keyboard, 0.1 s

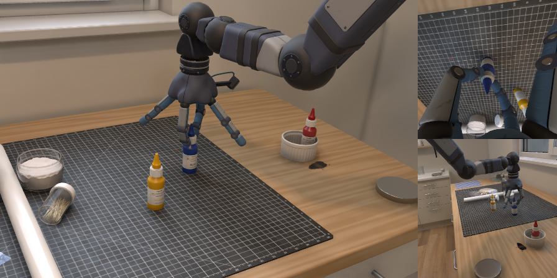R -12 450 976, 0 100 1, -35 1 -94, 23, tips 0 -20 147, 114 0 130, 0 19 146, -114 0 130. Base. Camera 1398, 3 42 91, 100 -6 0

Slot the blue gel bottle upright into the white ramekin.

> x19 thumb 0 5 -2 index -3 0 3 middle 0 -6 -3 ring 3 0 3
